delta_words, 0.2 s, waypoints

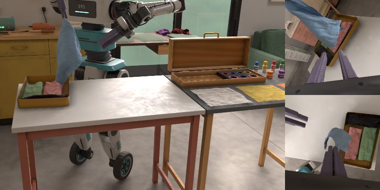R -387 214 1692, 25 96 -12, -95 22 -22, 2. L -193 343 1650, -79 61 -3, 40 55 73, 33. Base. Camera 618, 1 35 94, 100 -3 0

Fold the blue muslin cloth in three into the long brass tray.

R left 4 away 6 tipaway 3 cw 17 tipright 2 close 2 L left 6 down 8 near 2 tipaway 10 ccw 7 tipleft 4 B500500500
